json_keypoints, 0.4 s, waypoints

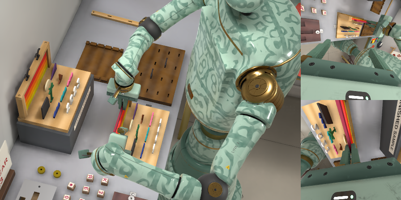R 376 -43 152, -1 -1 -100, 91 -41 0, 5. L 438 226 304, -27 -58 -76, -33 -69 64, 110. Base. Camera 624 1014 1628, -19 -58 -80, -98 20 9
{"right": {"points": [376.3, -42.4, 271.6, 364.3, -38.3, 151.6, 386.9, -48.6, 151.6]}, "left": {"points": [471.4, 296.2, 395.5, 416.9, 181.5, 345.7, 460.1, 271.0, 261.9]}, "base": [0.0, 0.0, 0.000]}

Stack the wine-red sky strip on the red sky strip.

{"right": {"points": [378.2, -40.2, 257.6, 369.3, -35.8, 137.6, 387.5, -44.1, 137.6]}, "left": {"points": [470.8, 296.8, 395.3, 416.8, 181.4, 346.4, 459.6, 270.5, 261.9]}, "base": [0.0, 0.1, 0.000]}
